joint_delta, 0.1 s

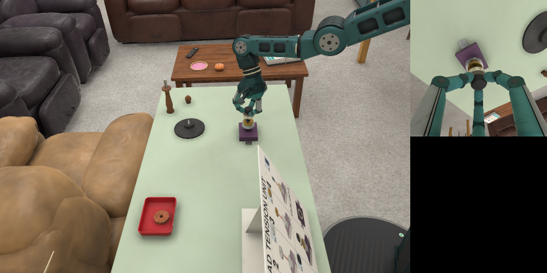R joints 0 51 33 16 -107 38, 607 14 119, 16 -13 -98, 80 -57 21, 26, tips 0 -19 152, 17 10 152, -21 12 152. Torso joints 813. Base. Camera 294 960 844, 36 -67 -65, -91 -41 -7

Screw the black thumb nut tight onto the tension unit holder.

R514462582592567788485t500514494i485491492m515492492
